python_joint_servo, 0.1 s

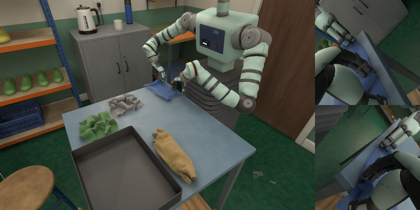R joints 34 54 -33 123 106 -85 -17, 373 -140 20, 5 1 -100, -10 99 0, 44, tips 13 11 104, 18 68 105, 4 68 105. L joints 35 32 -38 127 84 -97 13, 356 35 20, 5 0 -100, -10 99 0, 45, tips 13 -10 105, 18 -68 105, 4 -68 105. Torso joints 202. Base. Camera 912 711 576, -42 -68 -60, -85 53 -1
right.servo_j([0.594, 0.950, -0.576, 2.146, 1.852, -1.478, -0.302])
right.gripper.move(0.044)
right.move_thumb(0.013, 0.011, 0.104)
right.move_index(0.018, 0.068, 0.105)
right.move_middle(0.004, 0.068, 0.105)
left.servo_j([0.612, 0.566, -0.659, 2.211, 1.468, -1.693, 0.220])
left.gripper.move(0.045)
left.move_thumb(0.013, -0.010, 0.105)
left.move_index(0.018, -0.068, 0.105)
left.move_middle(0.004, -0.068, 0.105)
torso.move(0.202)
base.move(0.000, 0.000, 0.000)

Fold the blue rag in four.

right.servo_j([0.614, 0.976, -0.566, 2.164, 1.886, -1.484, -0.281])
right.move_middle(0.004, 0.067, 0.105)
left.servo_j([0.641, 0.587, -0.651, 2.234, 1.506, -1.708, 0.258])
